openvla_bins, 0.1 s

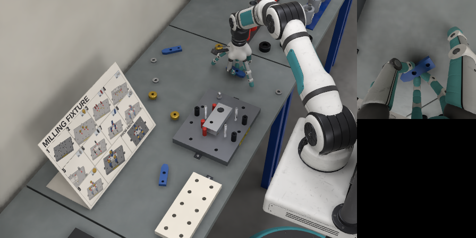R 239 -203 2106, 2 65 76, 67 -58 47, 22, tips 0 -20 146, 96 -31 141, 10 16 146, -10 16 146, -100 -32 140. Base. Camera 1497, -2 -65 -76

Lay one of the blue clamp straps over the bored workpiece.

125 122 115 128 126 126 12 128 128 128 127 129 129 128 128 128 127 128 128 129 128 128 128 128 128
